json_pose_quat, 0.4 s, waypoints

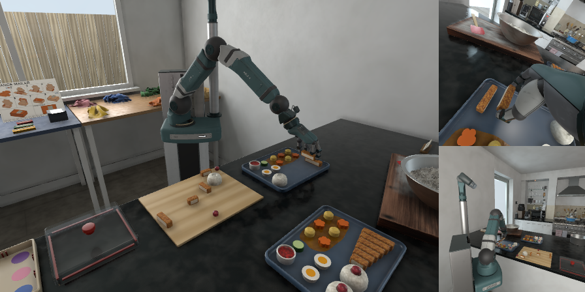R 412 545 70, -17 26 -95, 85 53 -1, 43, tips 15 6 124, 15 85 125, 7 43 69. Base. Camera 1297 139 523, -91 4 -42, 5 100 -1
{"arm": {"position": [0.412, 0.545, 0.070], "rotation": [0.137, -0.478, -0.865, -0.072], "gripper": 0.043, "thumb": [0.015, 0.006, 0.124], "index": [0.015, 0.085, 0.125], "middle": [0.007, 0.043, 0.069]}, "base": [0.000, 0.000, 0.000]}

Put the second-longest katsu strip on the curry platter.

{"arm": {"position": [0.401, 0.560, 0.070], "rotation": [0.140, -0.465, -0.871, -0.073], "gripper": 0.028, "thumb": [0.015, 0.011, 0.124], "index": [0.015, 0.081, 0.125]}, "base": [0.000, 0.000, 0.001]}
